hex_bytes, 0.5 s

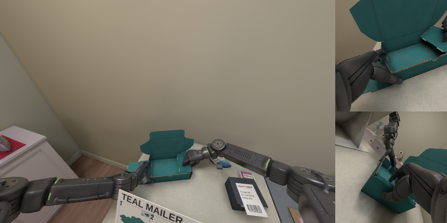R 105 591 348, -42 91 -3, -91 -42 -5, 22, tips 13 13 104, 13 59 105, 5 36 62, -8 34 55, -18 33 50. L -90 615 295, 50 87 2, 15 -6 -99, 81, tips 19 -17 108, 22 -112 88, 2 -116 88, -11 -111 88, -26 -105 70. Base. Camera 1449, 0 56 83, 100 0 0

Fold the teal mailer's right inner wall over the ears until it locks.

8007E2821915806809FFF8018B77CA8187527BE8018017C98017FF7CB80B80D7E7800800800800800800000800800800800800800800800800800800800800800800800800800
